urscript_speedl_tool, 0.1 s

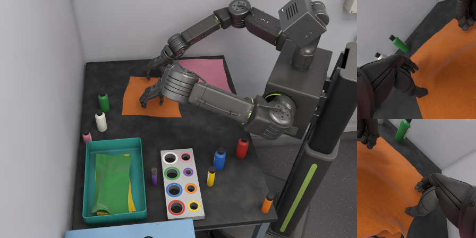R -72 1072 1253, 2 100 0, -100 2 3, 52, tips 13 7 104, 17 72 106, 4 72 105, -10 72 102, -23 74 92. L -79 1071 1089, 1 100 0, 100 -1 -3, 52, tips 13 -7 105, 18 -72 106, 3 -72 105, -11 -72 102, -23 -74 91. Base. Camera 1107, 2 73 68, 100 -3 0

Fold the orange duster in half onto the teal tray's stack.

speedl(in_tool([0.002, 0.020, 0.042, 0.00, 0.00, 0.00]), a=5) # right
rq_move(91) # right
set_thumb([0.000, 0.000, 0.000]) # right
set_index([0.000, 0.000, 0.000]) # right
set_middle([0.000, 0.000, 0.000]) # right
set_ring([0.000, 0.000, 0.000]) # right
set_little([0.000, 0.000, 0.000]) # right
speedl(in_tool([0.000, -0.019, 0.040, 0.00, 0.00, 0.00]), a=5) # left
rq_move(89) # left
set_thumb([0.000, 0.000, 0.000]) # left
set_index([0.000, 0.000, 0.000]) # left
set_middle([0.000, 0.000, 0.000]) # left
set_ring([0.000, 0.000, 0.000]) # left
set_little([0.000, 0.000, 0.000]) # left
set_base([0.000, 0.000, 0.00])
